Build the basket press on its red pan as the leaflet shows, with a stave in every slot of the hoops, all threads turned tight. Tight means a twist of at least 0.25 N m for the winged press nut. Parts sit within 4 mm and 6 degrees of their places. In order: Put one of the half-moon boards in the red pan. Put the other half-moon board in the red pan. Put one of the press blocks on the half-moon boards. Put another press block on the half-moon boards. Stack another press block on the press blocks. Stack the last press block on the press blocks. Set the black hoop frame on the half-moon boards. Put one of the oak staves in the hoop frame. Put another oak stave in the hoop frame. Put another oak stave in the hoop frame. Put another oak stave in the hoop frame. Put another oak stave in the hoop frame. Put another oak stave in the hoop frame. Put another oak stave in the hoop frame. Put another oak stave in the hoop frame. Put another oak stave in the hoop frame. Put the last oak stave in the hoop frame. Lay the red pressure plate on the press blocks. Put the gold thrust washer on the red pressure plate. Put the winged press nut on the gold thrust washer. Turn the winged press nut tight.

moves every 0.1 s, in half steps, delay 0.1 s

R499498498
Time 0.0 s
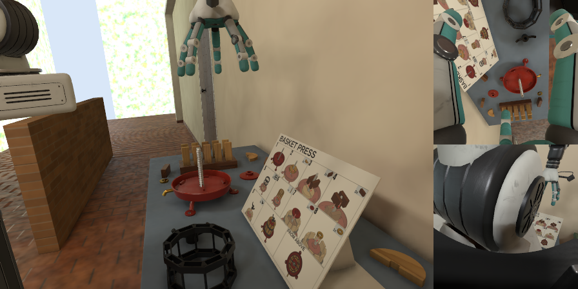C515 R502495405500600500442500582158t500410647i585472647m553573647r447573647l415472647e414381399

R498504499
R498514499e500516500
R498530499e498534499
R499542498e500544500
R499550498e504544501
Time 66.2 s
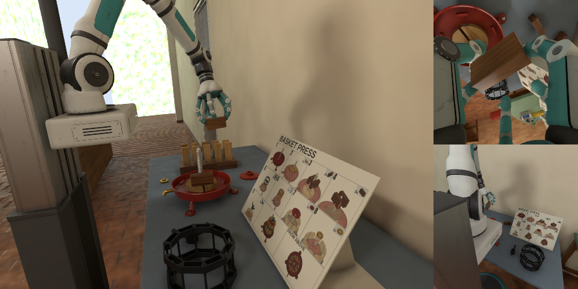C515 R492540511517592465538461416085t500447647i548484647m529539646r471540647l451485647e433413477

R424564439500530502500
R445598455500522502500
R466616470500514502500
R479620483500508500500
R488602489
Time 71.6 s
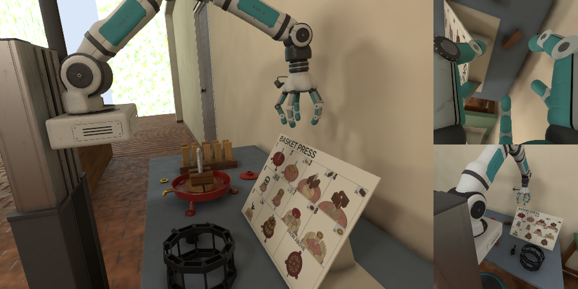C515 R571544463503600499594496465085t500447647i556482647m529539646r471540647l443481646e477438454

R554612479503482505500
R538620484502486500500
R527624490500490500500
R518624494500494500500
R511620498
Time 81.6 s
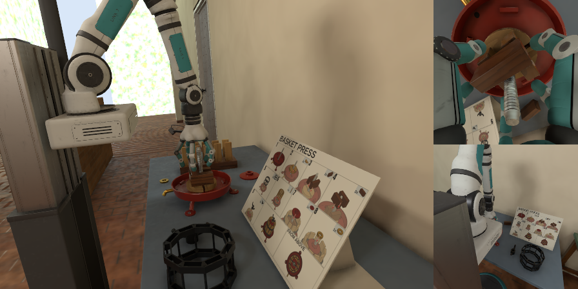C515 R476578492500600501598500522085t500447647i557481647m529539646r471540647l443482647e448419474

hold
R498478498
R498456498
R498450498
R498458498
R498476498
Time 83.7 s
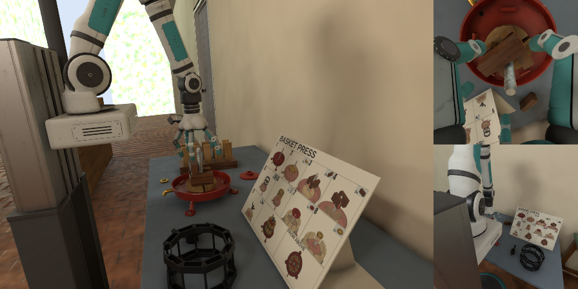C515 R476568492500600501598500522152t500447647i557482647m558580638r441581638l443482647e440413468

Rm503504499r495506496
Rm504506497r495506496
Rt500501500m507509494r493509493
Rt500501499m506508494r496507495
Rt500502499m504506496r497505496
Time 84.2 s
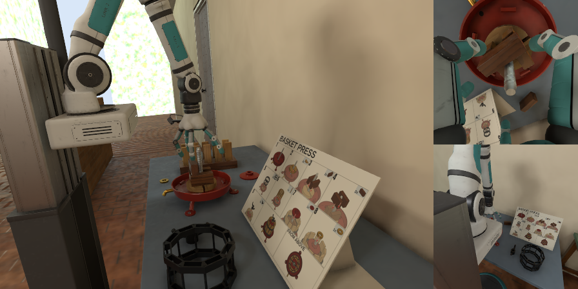C515 R476568492500600501598500522158t500448647i557482647m563587635r435589633l443482647e440413468

Rm503504497
Rm503504498r497503498
Rt500501500m503503498r497503498
Rm503503498r497503498
Rt500501500m502503498r499502499
Rm501502498r500501499
hold
R500492498
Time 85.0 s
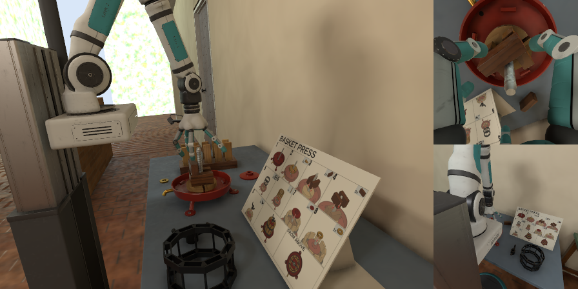C515 R476568492500600501598500522158t500450646i557482647m569594630r431595630l443482647e440413468

R505466497t500501499
R517442496500496500500
R550434495500490500500
R587444497500486500500
R612478497500484500500
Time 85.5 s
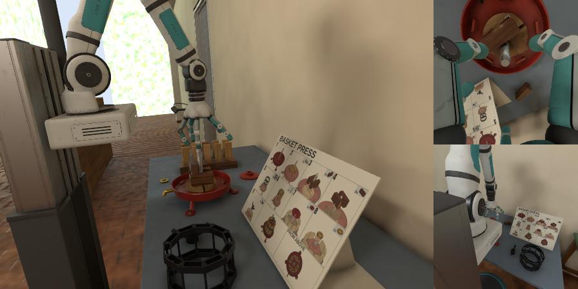C515 R487555492500600501596500528158t500451645i557482647m568594630r431595629l443482647e434410462

R622512497498482500500
R622532497498480500500
R618542496500480498500
R616548496500482498500
R614550495500482498500
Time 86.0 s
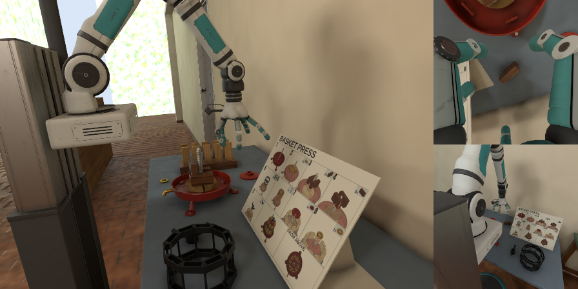C515 R520563491499600500589501545158t500451645i557482647m568594630r431595629l443482647e459423467

R610560496500484498500
R601572498501484496500
R582586498501486496500
R562594498500490498500
R535584498500494498500
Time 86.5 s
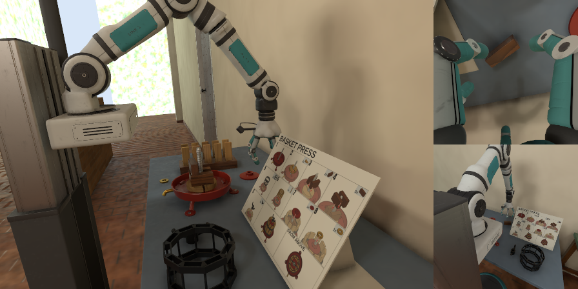C515 R546584491498600500582501557158t500451645i557482647m568594630r431595629l443482647e480447470

R515564497
R502532498
R498508500
hold
hold
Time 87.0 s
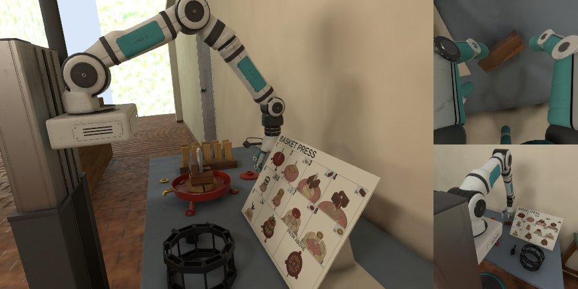C515 R548593491500600500582500558158t500451645i557482647m568594630r431595629l443482647e484454471

R498516498
R498536500498500498500
R498544500
R498542500
R497536497
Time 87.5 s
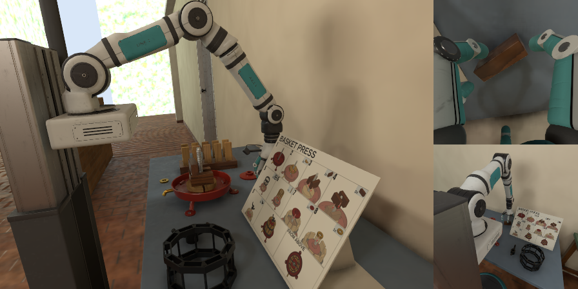C515 R548603491500600500582500558158t500451645i557482647m568594630r431595629l443482647e486460472

R498526498
hold
R498500498
hold
hold
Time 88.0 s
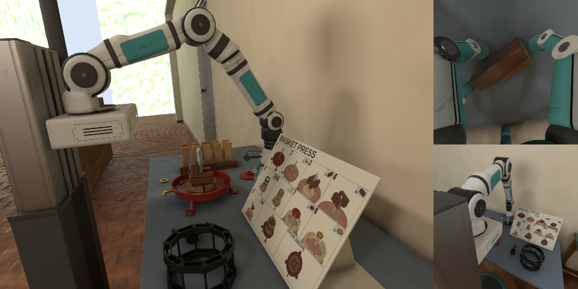C515 R548606491501600500582500558158t500451645i557482647m568594630r431595629l443482647e487463472

Ri490503500l511503500
hold
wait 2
Ri494502500l506502499
Ri491502499l508503498
Rt500499501i488503499l509503498
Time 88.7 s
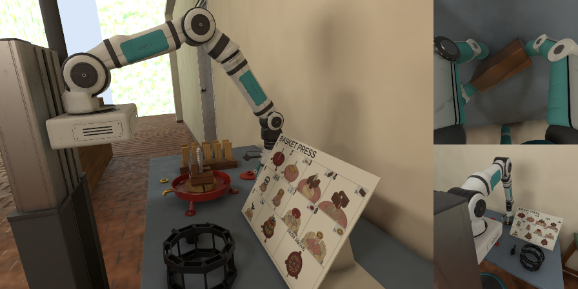C515 R548606491501600500582500558158t500451645i549485647m568594630r431595629l451485647e487463472

Ri487503498l511502498
Ri486502498l513500498
Ri486501497l515499497
hold
hold
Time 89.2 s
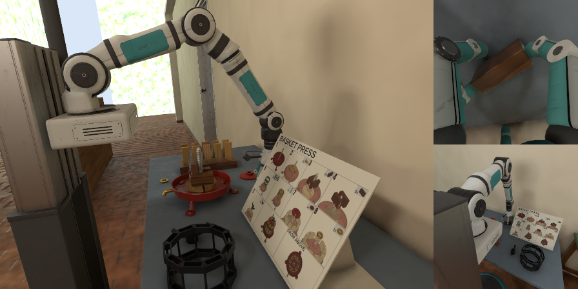C515 R548606491501600500582500558158t500450646i548485647m568594630r431595629l451485647e487463472

R496468499500496500500
R492432498500492500500
R480402499500476500500
R463390500500456502500
R449396501500438502500
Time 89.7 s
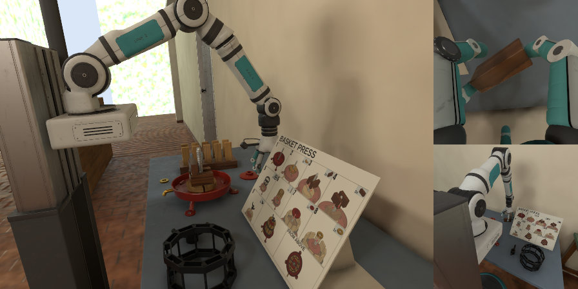C515 R542584491501600500565500576158t500450646i549485647m568594630r431595629l452484647e479447471

R438412502500424500500
R434430501500420500500
R434444501500418502500
R434454501500418502500
R434458501500420502500
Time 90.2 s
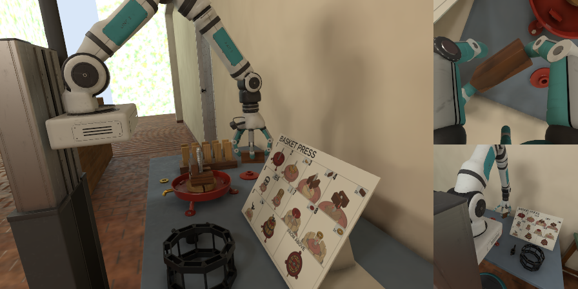C515 R526569492501600500500500600158t500450646i549485647m568594630r431595629l452484647e464428469

R433462499500420502500
R434466499500420502500
R434470501500420502500
R434472501500420500500
R434474501500418500500
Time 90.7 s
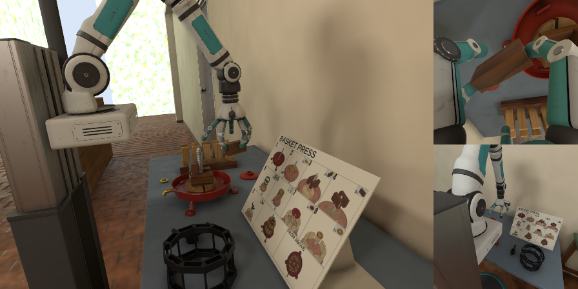C515 R508560493501600500430500571158t500450646i549485647m568594630r431595629l452484647e449417467

R434478501500418502500
R434488501500420502500
R436498500500420500500
R436518500500422500500
R441538499500428502500
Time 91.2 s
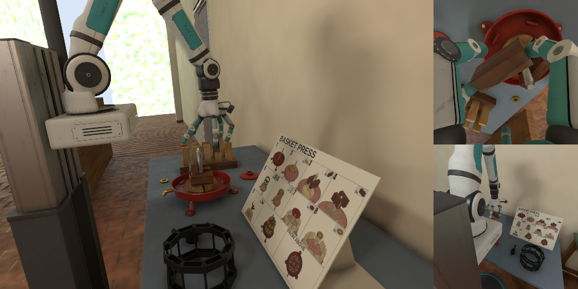C515 R490559494501600500400501502158t500450646i549485647m568594630r431595629l452484647e439412466

R461552499500452500500
R482552498500478500500
R493532496500492500500
hold
hold
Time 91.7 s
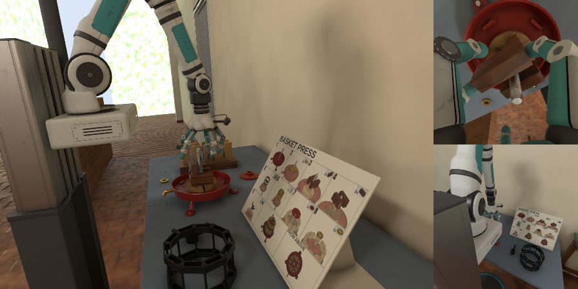C515 R484569494500600499403500478158t500450646i549485647m568594630r431595629l452484647e445416470

hold
R488506497500500502500
R481516496500498502500
R483526494
R489530495
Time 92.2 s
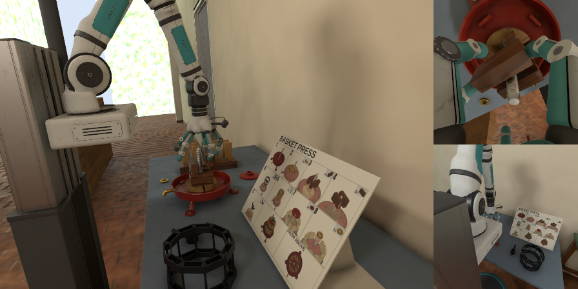C515 R481574493499600499403499477158t500450646i549485647m568594630r431595629l452484647e447417472

R493528496502500500500
R497520497
R498510498500500500500
hold
hold
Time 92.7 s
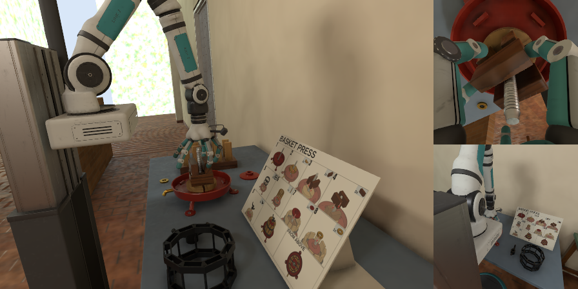C515 R481578493499600499403499477158t500450646i549485647m568594630r431595629l452484647e450420474

hold
Ri512496500l488496500
Ri514496500l486496500
Ri514496500l486496500
Ri508497500l492498500
Ri499499500l501500500
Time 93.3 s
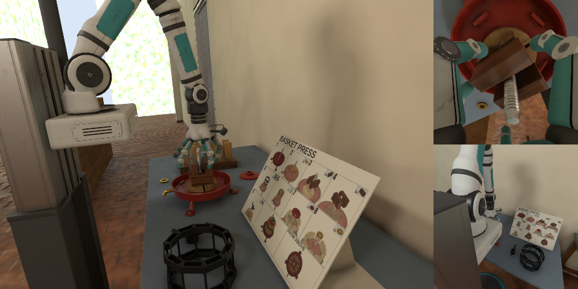C515 R481578493499600499403499477158t500450646i561482647m568594630r431595629l439480647e450420474

Ri495500500l504501500
Rl505502500
Rt500501500
Rt500501499
hold
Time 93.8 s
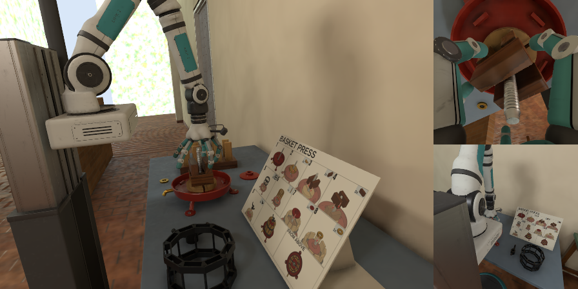C515 R481578493499600499403499477158t500451645i557481647m568594630r431595629l443482647e450420474

hold
R500470498
R502442492
R505434468500508500500
R511444443500518500500
R521474417500524500500
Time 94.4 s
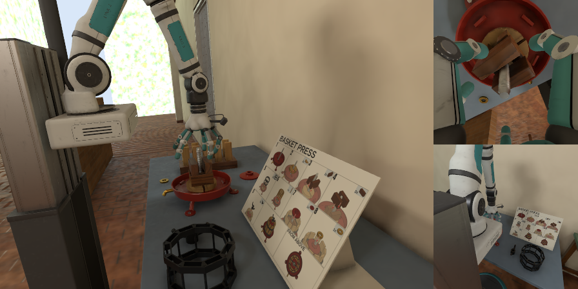C515 R482565487499600500401499483158t500451645i557481647m568594630r431595629l443482647e441412465

R526506395500530500500
R528522387500534500500
R528524385498534500500
R526526385498532500500
R528524387498532500500
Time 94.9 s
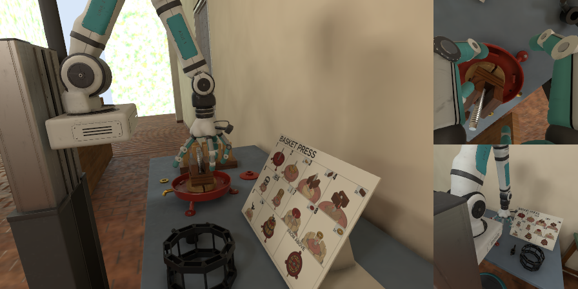C515 R490570457499600501401499514158t500451645i557481647m568594630r431595629l443482647e448414452

R527524389498532500500
R524524397498530500500
R519518416498524500500
R513512442498518500500
R505506470
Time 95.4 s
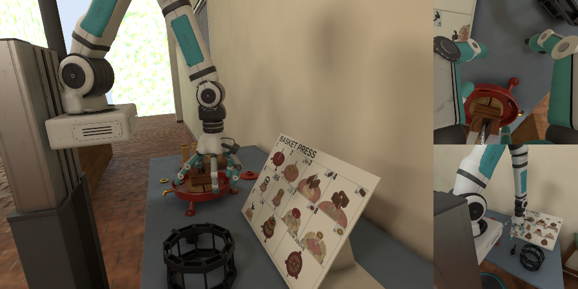C515 R496575433499600501408498538158t500451645i557481647m568594630r431595629l443482647e456419439

R500502490
hold
hold
hold
hold
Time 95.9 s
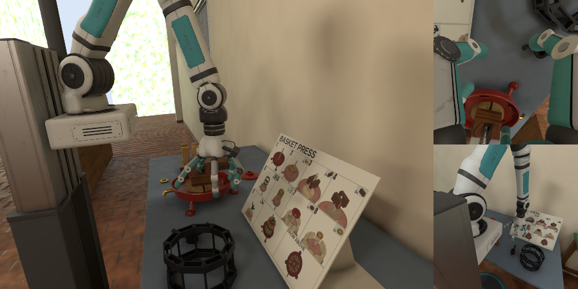C515 R496576432499600500408499539158t500451645i557481647m568594630r431595629l443482647e457420439

Rt500496501i502499500l498499500
Rt500479502i517495499m501501499l483494499
Rt500454496i537488493r499501499l463488494
Rt500443486i547485485l455485487
Rt500452480i541487482m501501499l460487482
Rt500475486l475492485
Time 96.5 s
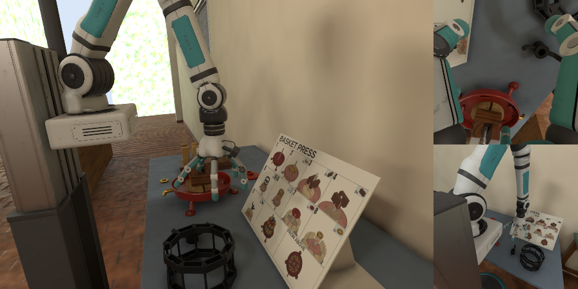C515 R496576432499600500408499539158t500400639i595469640m569595629r431596629l406469641e457420439

Rt500490492
Rt500497497
hold
B497502500
B490509500
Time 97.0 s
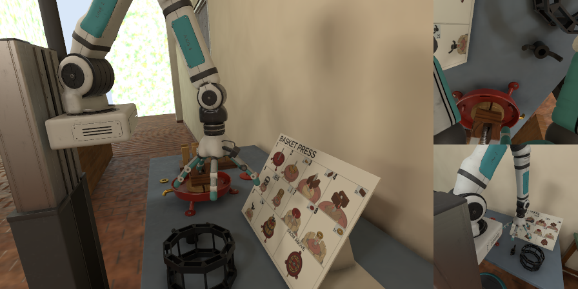C515 R496576432499600500408499539158t500383627i612464629m570596628r430596629l388464629e456420439

B481518500
R493496505498502498500 B472526500
R495496505 B467531500
B465533499
B467531499
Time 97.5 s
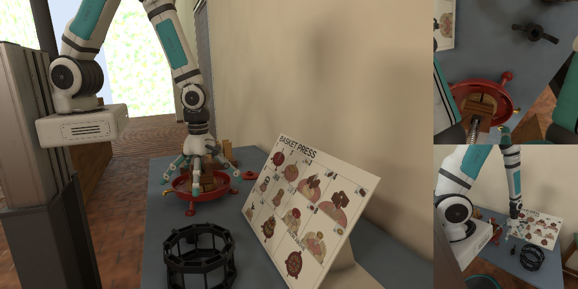C515 R477575442500600500408500540158t500383627i612464629m570596628r430596629l388464629e438419449

B472525500
B481518500
B491509500
hold
hold
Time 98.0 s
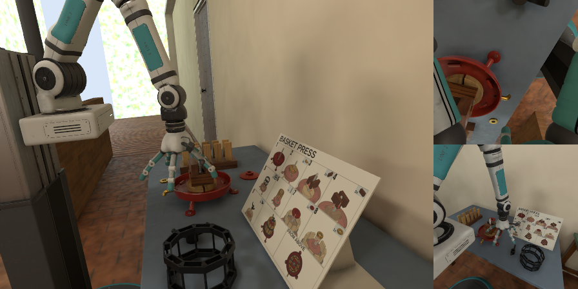C515 R467575449500600500408500540158t500383627i612464629m570596628r430596629l388464629e428420456

hold
hold
hold
hold
hold
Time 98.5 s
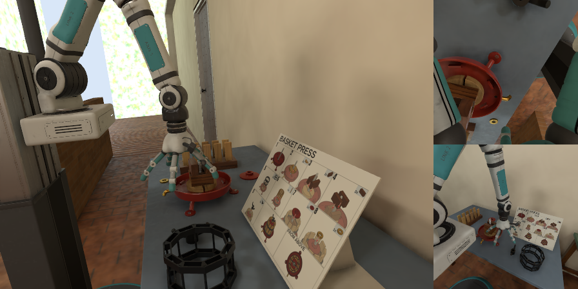C515 R468575448500600500408500540158t500383627i612464629m570596628r430596629l388464629e428419456

R506500473500508500500t500501501m499499501r500499501l501500501
R513500441500516500500t500504504i496501503m497496503r503496503l504501503
R519500414500524500500t500508507i492502505m495493506r505493506l508503506
R525500397500530500500t500510509i489503507m493491507r507491507l511504507
R527502389500534500500t500511509i489504507m493491508r507491508l511504507
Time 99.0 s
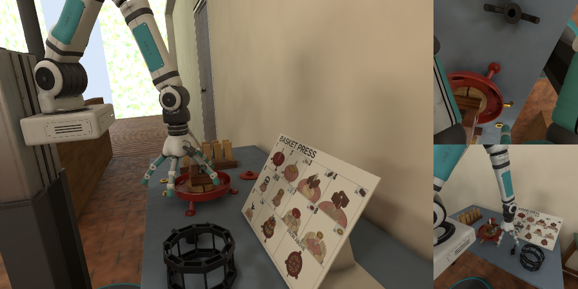C515 R471576434499600500415499552158t500388632i607465633m566591632r434591632l393465633e429422446

R527502389498534500500t500506504i491503506m494492506r506492506l510503506
R525502389498532500500t500506504i497501502m498498502r502498502l503501502
R525500389498532500500t500503502i497501503m498497502r502498502l503501503
R527500391498532500500t500502501i496501502m497496502r503496502l503501501
R525500397498530498500t500508503i486504506m491488507r509487507l513504506
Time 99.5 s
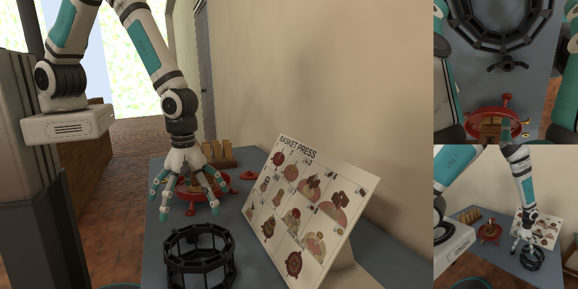C515 R479577403499600501436499577158t500399640i598468639m560583639r440584639l402468639e431430431

R519500418498524498500t500501500i496501502m499498501r502497502l503501502
R512500445498516500500t500499500i502499499m502502499r498502499l498499500
R506498473498508500500
Ri504499498l497499498
hold
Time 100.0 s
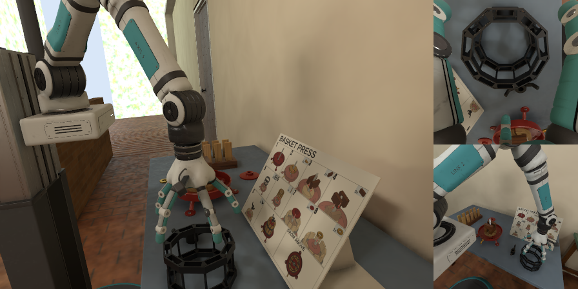C515 R483577387500600501449500586158t500399640i595469640m559581640r441581640l405469641e432435424

hold
hold
hold
R497498503
hold
R497498503
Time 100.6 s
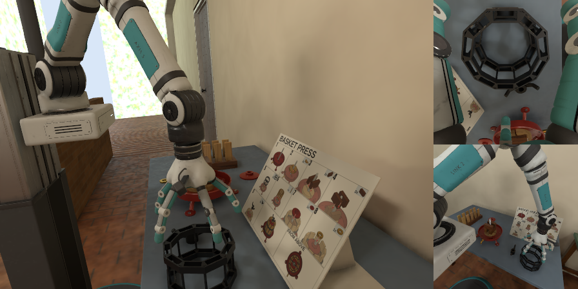C515 R483577387500600500449500586158t500399640i596469640m559581640r441581640l404469640e432434425

hold
hold
hold
R498522502
R498546500
R500558500500500502500
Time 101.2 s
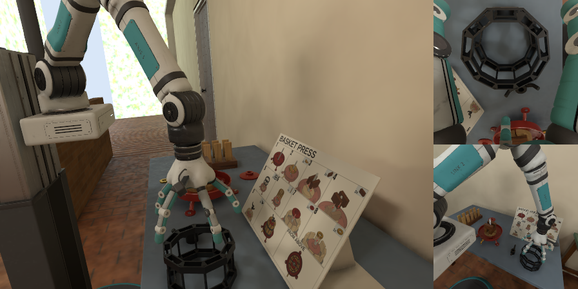C515 R483581387500600500449500586158t500399640i596469640m559581640r441581640l404469640e434438423

R500560500
R498550502
R498534500
R498516502
hold
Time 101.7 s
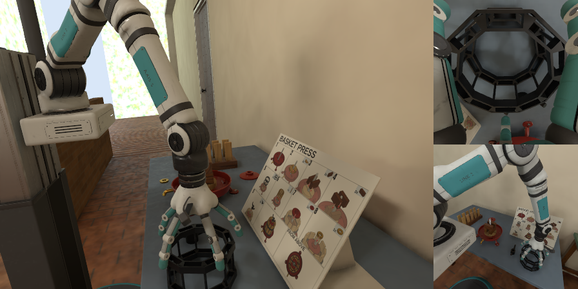C515 R483594387499600500449499586158t500399640i596469640m559581640r441581640l404469640e439446420

hold
hold
Rt500506504i498501502m498498502r502498502l502501502
R498500500t500507504i496501503m498497503r503496503l503501503
Rt500507504l504501503
